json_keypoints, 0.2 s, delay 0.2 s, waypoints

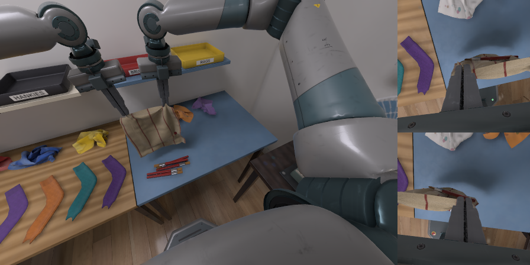R 587 -73 323, 5 7 -100, 1 -100 -7, 2. L 589 80 326, 4 -9 -100, 0 -100 9, 2. Base. Head -23 49. Camera 128 -29 651, 60 -25 -76, -38 -92 0
{"right": {"points": [581.0, -82.2, 442.7, 586.6, -62.2, 324.0, 586.8, -84.2, 322.3]}, "left": {"points": [584.2, 90.3, 445.4, 588.5, 69.0, 326.8, 588.5, 90.8, 324.9]}, "base": [0.0, 0.0, 0.000], "head": [-0.395, 0.858]}

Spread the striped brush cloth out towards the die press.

{"right": {"points": [593.9, -124.7, 441.0, 606.8, -105.4, 322.9, 607.0, -125.4, 321.3]}, "left": {"points": [595.9, 48.2, 443.2, 608.4, 27.8, 325.2, 608.6, 47.7, 323.4]}, "base": [0.0, -0.1, 0.000]}
